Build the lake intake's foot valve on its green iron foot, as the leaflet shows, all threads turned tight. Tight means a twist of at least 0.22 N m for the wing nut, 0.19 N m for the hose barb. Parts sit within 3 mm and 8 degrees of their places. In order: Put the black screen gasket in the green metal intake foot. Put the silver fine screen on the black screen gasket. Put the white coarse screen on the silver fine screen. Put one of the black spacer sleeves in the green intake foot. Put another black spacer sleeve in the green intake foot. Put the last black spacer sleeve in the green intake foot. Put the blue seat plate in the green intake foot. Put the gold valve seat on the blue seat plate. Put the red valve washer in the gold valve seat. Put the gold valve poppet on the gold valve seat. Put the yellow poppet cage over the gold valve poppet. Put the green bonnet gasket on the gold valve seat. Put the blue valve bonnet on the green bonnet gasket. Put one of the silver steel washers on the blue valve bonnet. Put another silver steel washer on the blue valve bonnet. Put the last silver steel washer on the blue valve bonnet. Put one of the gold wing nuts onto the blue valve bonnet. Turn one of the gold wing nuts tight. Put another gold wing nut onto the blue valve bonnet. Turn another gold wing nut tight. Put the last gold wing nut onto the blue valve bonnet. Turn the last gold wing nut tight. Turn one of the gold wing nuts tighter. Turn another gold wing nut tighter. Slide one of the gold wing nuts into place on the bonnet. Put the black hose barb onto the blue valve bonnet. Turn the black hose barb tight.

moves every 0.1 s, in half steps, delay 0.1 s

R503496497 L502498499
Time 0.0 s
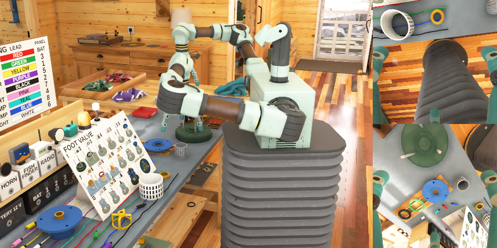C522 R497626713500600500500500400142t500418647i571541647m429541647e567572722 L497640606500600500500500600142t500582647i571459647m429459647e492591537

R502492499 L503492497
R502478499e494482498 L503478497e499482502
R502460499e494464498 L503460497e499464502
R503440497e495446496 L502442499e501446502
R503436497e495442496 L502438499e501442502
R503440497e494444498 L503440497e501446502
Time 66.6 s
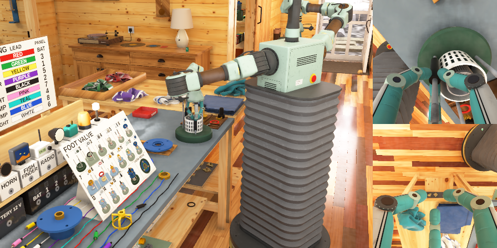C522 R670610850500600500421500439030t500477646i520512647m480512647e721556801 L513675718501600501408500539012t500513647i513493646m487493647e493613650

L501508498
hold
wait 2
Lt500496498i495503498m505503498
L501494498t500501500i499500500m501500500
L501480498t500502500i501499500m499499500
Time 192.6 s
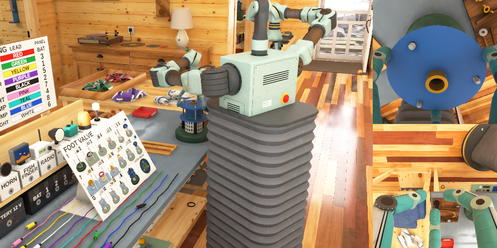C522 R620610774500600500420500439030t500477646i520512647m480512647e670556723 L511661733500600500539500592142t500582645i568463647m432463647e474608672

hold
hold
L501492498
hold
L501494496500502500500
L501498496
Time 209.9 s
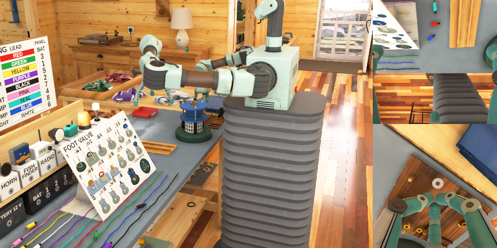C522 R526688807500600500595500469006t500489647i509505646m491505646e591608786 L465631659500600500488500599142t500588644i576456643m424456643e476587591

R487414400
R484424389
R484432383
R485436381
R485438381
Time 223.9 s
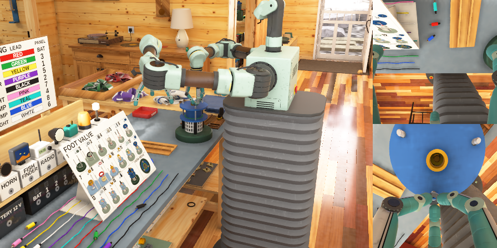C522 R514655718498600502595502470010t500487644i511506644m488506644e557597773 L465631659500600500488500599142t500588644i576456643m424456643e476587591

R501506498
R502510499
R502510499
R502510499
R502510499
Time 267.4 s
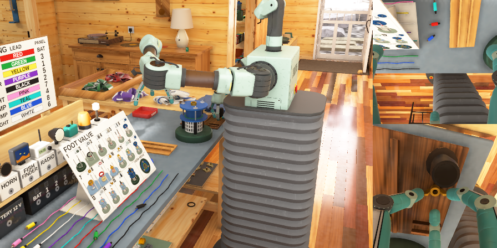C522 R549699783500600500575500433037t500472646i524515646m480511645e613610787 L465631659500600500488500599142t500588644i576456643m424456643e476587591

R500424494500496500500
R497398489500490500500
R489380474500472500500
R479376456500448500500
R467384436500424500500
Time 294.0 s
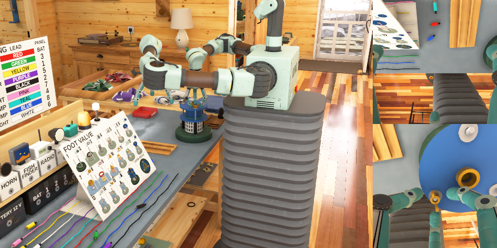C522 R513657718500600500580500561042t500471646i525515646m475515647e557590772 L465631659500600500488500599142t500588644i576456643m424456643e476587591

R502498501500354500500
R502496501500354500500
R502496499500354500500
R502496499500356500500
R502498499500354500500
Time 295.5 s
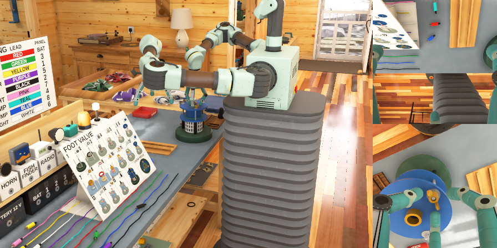C522 R512657718500600500404500472042t500471646i525515646m475515647e556574769 L465631659500600500488500599142t500588644i576456643m424456643e476587591

hold
R498498499500508500500t500504500i497498500m503498500
R494498500500520500500t500503500i496497499m504497499
R493498502500542500500i498498500m502498500
R497498503502564501500t500503499i495497498m505497498
R503498505502596501500t500508497i490495496m510494496
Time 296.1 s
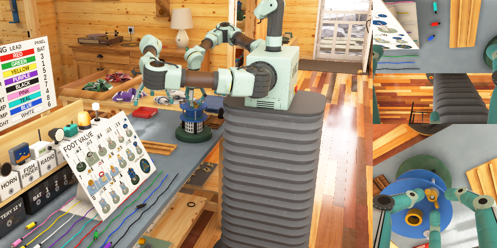C522 R511657718500600500402500482036t500474646i522513646m478513646e555575769 L465631659500600500488500599142t500588644i576456643m424456643e476587591

R507498506500624500500t500501500i498499500m502499500
R509498505500642500500t500504499i496498499m504498499
R509498505499648502500t500498502i506503503m494504503
R510498501500650500500
R510496501500650500500t500498501
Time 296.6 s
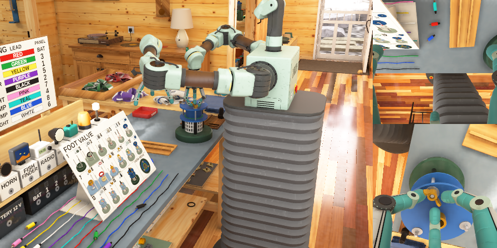C522 R513657720500600500422500563027t500476646i517510645m483510645e557579771 L465631659500600500488500599142t500588644i576456643m424456643e476587591

R511498497500650500500
R510498495502650501500
R510498495502650501500
R506498493502650501500
R507500492500650500500
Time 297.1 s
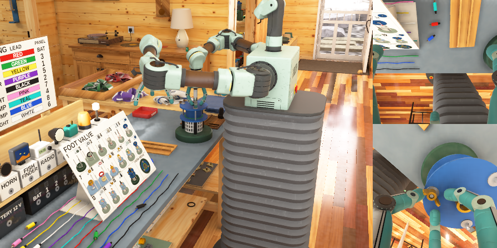C522 R515657720500600500521500598035t500474647i522512647m478513647e558585773 L465631659500600500488500599142t500588644i576456643m424456643e476587591

R505500491500650500500
R504498493500652500500
R502498492502652501500
R502498492502652501500
R500498492502650501500
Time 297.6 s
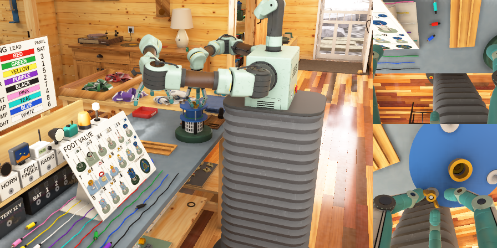C522 R515657718500600500597500525035t500474647i522512647m478513647e558592774 L465631659500600500488500599142t500588644i576456643m424456643e476587591

R500498492500650500500t500501500
R500498492500650500500
R498500493500650500500
R498500493500650500500
R497498495500650500500t500500499
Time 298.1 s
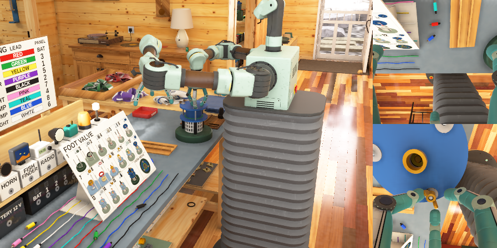C522 R514657717500600500566500425035t500474647i522512647m478513647e557600773 L465631659500600500488500599142t500588644i576456643m424456643e476587591

R497498495500650500500
R497498497500650500500
R494498498500642500500e493548488
R496498499500602500500t500501500
hold
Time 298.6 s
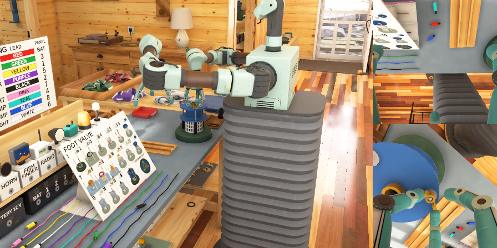C522 R513657716500600500463500407035t500474646i522512647m478513647e556610771 L465631659500600500488500599142t500588644i576456643m424456643e476587591

hold
hold
hold
R503496497500486500500t500496500i504502500m496502500
R503492497500472500500t500492500i507504500m493503500
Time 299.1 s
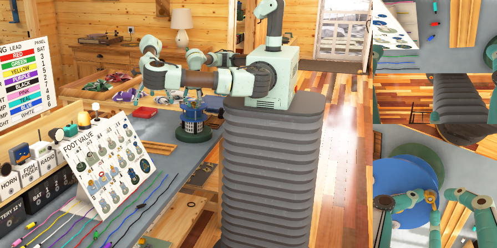C522 R513657716500600500442500418035t500475646i522512647m478513647e555612770 L465631659500600500488500599142t500588644i576456643m424456643e476587591

R502478499500472500500t500491500i506504500m494503500
R503462503500480500500t500495500
R505448518500472500500t500499500
R508444538500452500500t500501500
R511458562500424500500
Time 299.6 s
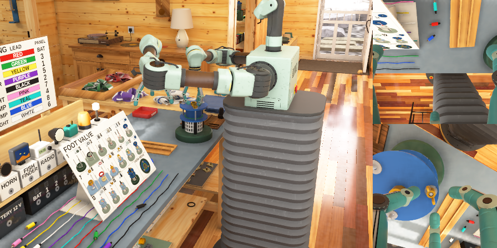C522 R513652717500600500457500409050t500466646i528516647m472516647e555607771 L465631659500600500488500599142t500588644i576456643m424456643e476587591

R514476579500402500500
R515496590500390500500
R515508592500386500500
R515516592500384500500
R515518592500384500500
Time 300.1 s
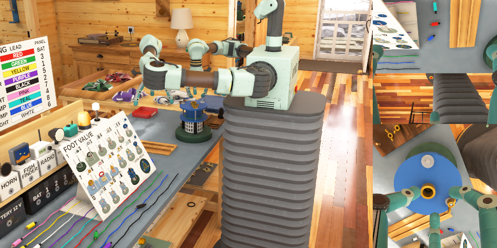C522 R515649735501600500532500405050t500467646i528517647m472516647e571596780 L465631659500600500488500599142t500588644i576456643m424456643e476587591

R515518592499384502500
R515518590501384502500
R515520590501384502500
R517522590502384501500
R517526592500384500500
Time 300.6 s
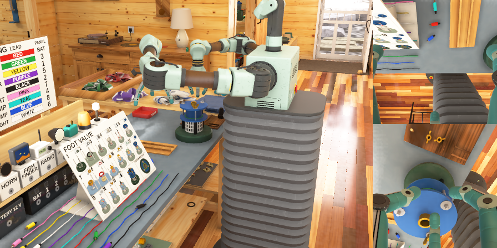C522 R518653753500600500589500454050t500467646i528517647m472516647e581594784 L465631659500600500488500599142t500588644i576456643m424456643e476587591

R515534592500384500500
R515550590500386500500
R513570585502392501500
R513594568502412501500
R509612546502438501500
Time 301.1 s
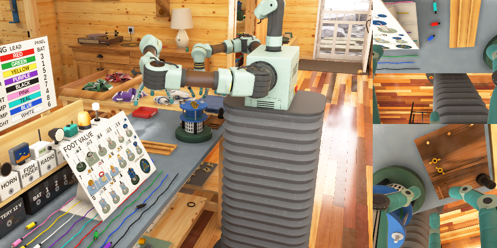C522 R521662773501600499594500535050t500467646i528517647m472516647e590594786 L465631659500600500488500599142t500588644i576456643m424456643e476587591

R505620524501464502500
R504618509
R502600501
R503578497
R501552496
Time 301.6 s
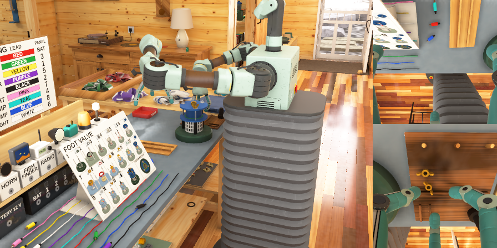C522 R522689780500600500580500560050t500467646i528517647m472516647e588606785 L465631659500600500488500599142t500588644i576456643m424456643e476587591

R501530496
R501514496500500500500
hold
hold
hold
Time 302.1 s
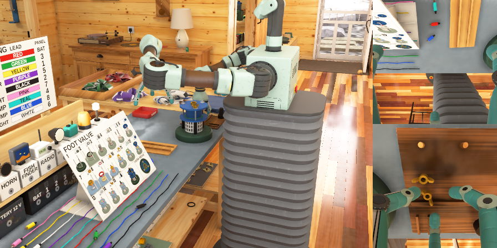C522 R522695779500600500580500560050t500467646i528517647m472516647e587609785 L465631659500600500488500599142t500588644i576456643m424456643e476587591

hold
hold
R501494498
hold
hold
R501496496
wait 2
R501508496
R502520494
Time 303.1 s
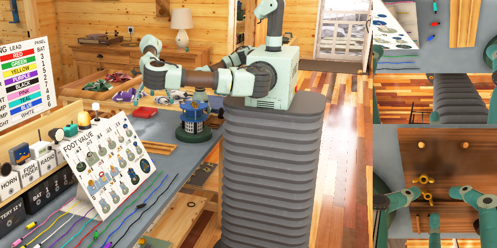C522 R522695779500600500580500560050t500467646i528517647m472516647e587609785 L465631659500600500488500599142t500588644i576456643m424456643e476587591

R502524494
R501520496
R501512498
hold
hold
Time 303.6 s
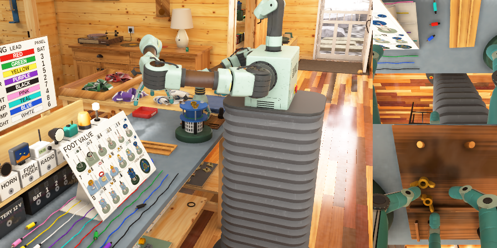C522 R522699779500600500580500560050t500467646i528517647m472516647e586611784 L465631659500600500488500599142t500588644i576456643m424456643e476587591

hold
Rt500504500i496497500m505498500
Ri495497500m505497500
Rt500504500
Rt500501500i498499499m502499499
Rt500503499i496498498m505497498
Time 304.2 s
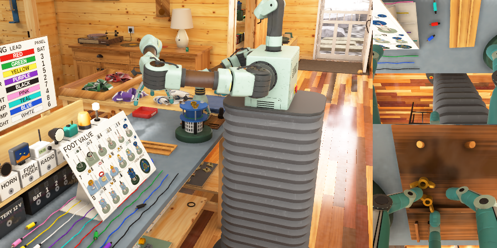C522 R522699779500600500580500560041t500470646i524514647m476514647e586611784 L465631659500600500488500599142t500588644i576456643m424456643e476587591

hold
Rt500504499i497498499
hold
Rm502496499
hold
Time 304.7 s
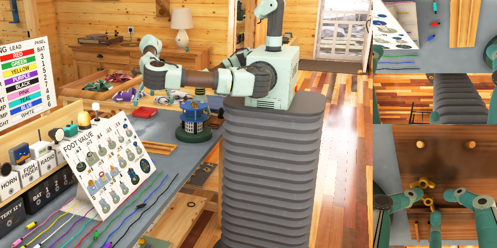C522 R522699779500600500580500560036t500472646i520512645m478515646e586611784 L465631659500600500488500599142t500588644i576456643m424456643e476587591

R501494496
R501486496
R501474498
R501456498
R501438498
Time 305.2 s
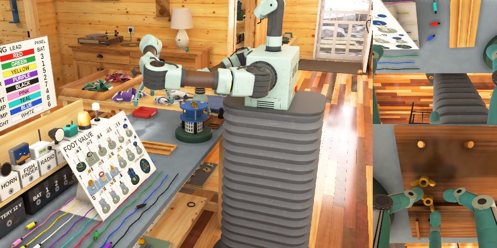C522 R522696779500600500580500560036t500471646i520511645m477514646e587610785 L465631659500600500488500599142t500588644i576456643m424456643e476587591

R503410497
R501386496500498500500
R495370488500486500500
R488368476500468500500
R476378455501438498500
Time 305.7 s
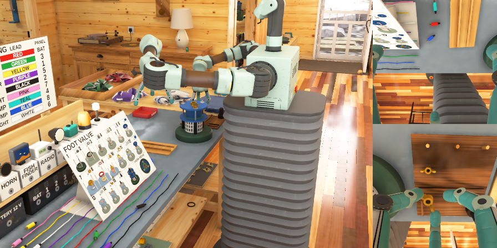C522 R521674778499600500575501566036t500472646i520511645m477514646e590599786 L465631659500600500488500599142t500588644i576456643m424456643e476587591

R465392440501414498500
R458412429501396498500
R455430424500390500500
R456446423500386500500
R456456423500386500500
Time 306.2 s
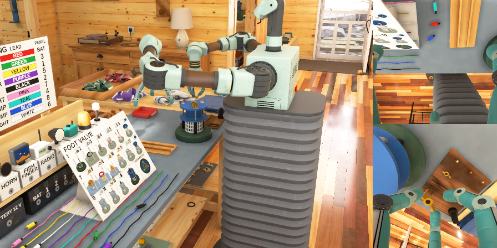C522 R512656764500600500513500599036t500472646i520511645m477514646e580588783 L465631659500600500488500599142t500588644i576456643m424456643e476587591

R456460423500384500500
R456464423500386500500
R454466422500386500500
R456472423500386500500
R457478427500390500500
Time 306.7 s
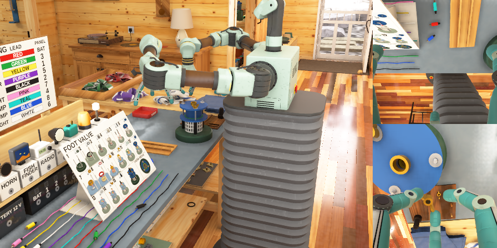C522 R503649749500600500441500581036t500472646i520511645m477514646e569582778 L465631659500600500488500599142t500588644i576456643m424456643e476587591

R460490430500396500500
R467504442500414500500
R476516455500434500500
R487520473500460500500
R496518486
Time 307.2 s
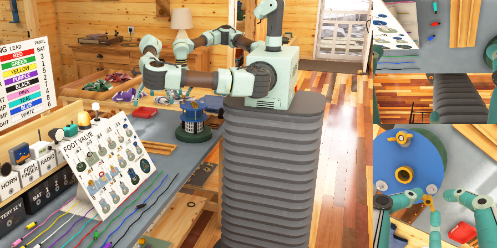C522 R496649737500600500404500528036t500472646i520511645m477514646e557579771 L465631659500600500488500599142t500588644i576456643m424456643e476587591

R499512496
R502504499500498500500
hold
hold
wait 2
R502496499499500502500
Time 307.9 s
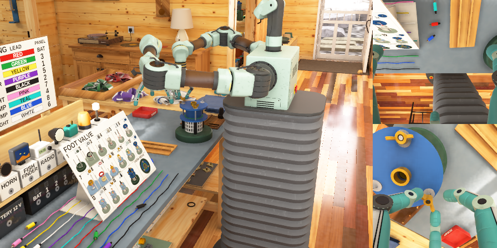C522 R495652736500600500402500522036t500472646i520511645m477514646e556580770 L465631659500600500488500599142t500588644i576456643m424456643e476587591

R504496499501500504500
hold
R504498501501500504500
hold
R504502499
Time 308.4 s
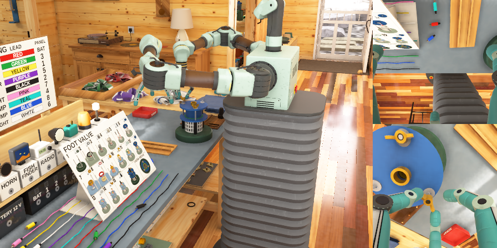C522 R495652736498600500402498522036t500472646i520511645m477514646e557580771 L465631659500600500488500599142t500588644i576456643m424456643e476587591

R502506499499500502500
R502508499
R502508499
R502508499
R502510499
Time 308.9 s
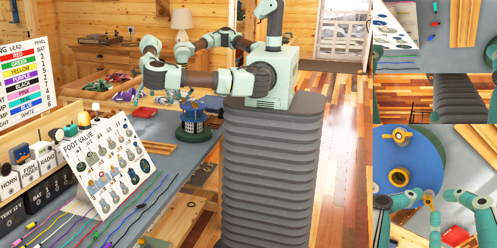C522 R495653736497600500403497522036t500472646i520511645m477514646e557581772 L465631659500600500488500599142t500588644i576456643m424456643e476587591

hold
hold
hold
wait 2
R502500499
hold
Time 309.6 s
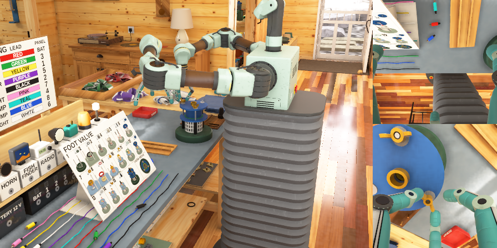C522 R496655736497600500403497522036t500472646i520511645m477514646e557582772 L465631659500600500488500599142t500588644i576456643m424456643e476587591

hold
hold
R502498499501500496500m502496499
R502498499500500494500t500501500m501499500
R506500502500498494500t500499500i501500500m499500500
R508502509499496498500t500497500i502501500m498501500
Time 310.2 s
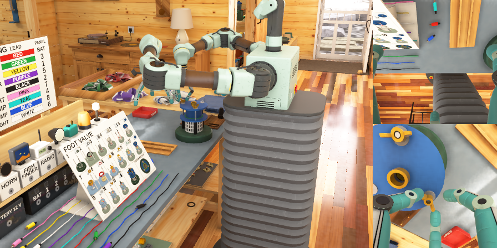C522 R496655737499600500402499522036t500472646i520511645m477514647e556582771 L465631659500600500488500599142t500588644i576456643m424456643e476587591

R511504514500492500500t500497500i503502500m497501500
R511504518500488500500
Ri504502501m498501500
R505500506i504502501m498500500
hold
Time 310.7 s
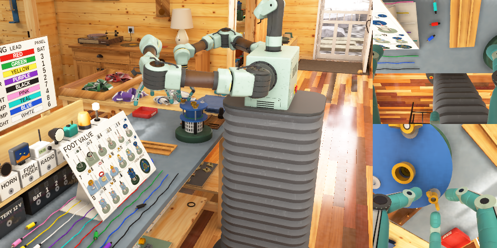C522 R497656739500600500401500516043t500469646i523513645m474516647e558582772 L465631659500600500488500599142t500588644i576456643m424456643e476587591

Ri502502501
hold
Ri501501501
R498496499500504500500t500504500i496498500m505497499
R493496502500510500500m505497500
R493496504500528500500i496497500
R497496503500552500500i498498499m502499499
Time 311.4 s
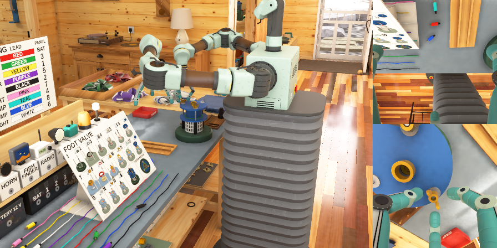C522 R496656740500600500402500519039t500472646i523514646m476514647e558583772 L465631659500600500488500599142t500588644i576456643m424456643e476587591

R505496504500580500500t500506498i492495497m507496497
R510496503502610501500t500501500i498499499m502499499
R512498501502630501500t500505499i494497498m507496498
R511498499501642502500t500508497i491495496m510494496
R509498496499646502500t500509497
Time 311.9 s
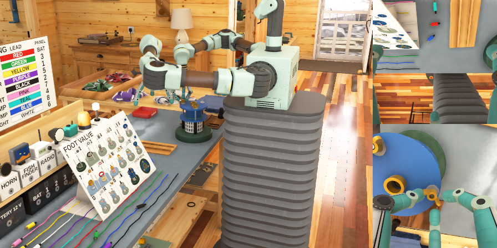C522 R497656741500600500430500571030t500474646i519511645m481511645e559585773 L465631659500600500488500599142t500588644i576456643m424456643e476587591

R507496496499646502500t500498501i506503503m494504503
R507496496500646500500t500496502
R507496496500648500500t500495502m490506504
R508498494500648500500
R507498492500648500500t500497501
